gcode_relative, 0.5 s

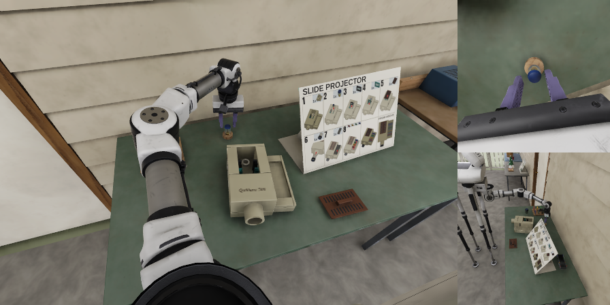R 870 -219 68, 0 1 -100, 26 97 1, 40. Base. Camera 245 -24 620, 64 -20 -74, -30 -95 0

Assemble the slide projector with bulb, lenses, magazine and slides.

G91 G1 X0.2 Y0.4 Z-15.5
